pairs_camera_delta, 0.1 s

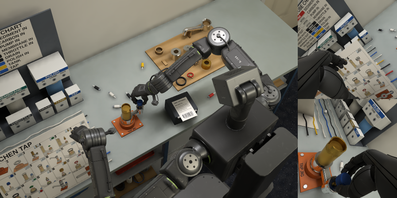R -42 14 1746, 0 55 84, -95 -25 16, 21, tips 13 21 105, 20 54 106, 5 55 105, -8 36 48, -18 35 43. L -233 159 1447, 0 55 83, 65 64 -42, 81, tips 13 10 103, 18 -89 104, 3 -90 105, -11 -90 102, -24 -88 86. Base. Camera 1597, 1 -55 -83

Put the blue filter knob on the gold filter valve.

R: position x=+0 y=+5 z=+6 grip=-15 thumb thumb_x=+1 thumb_y=+10 thumb_z=-2 index index_x=-1 index_y=-6 index_z=-2 middle middle_x=+0 middle_y=-3 middle_z=-1 ring ring_x=+0 ring_y=+0 ring_z=+0 little little_x=+0 little_y=+0 little_z=+0 | L: position x=+0 y=+0 z=+0 rotation rx=+0.0 ry=-0.1 rz=+0.0 | base forward=+0 left=+0 turn_left=+0.0
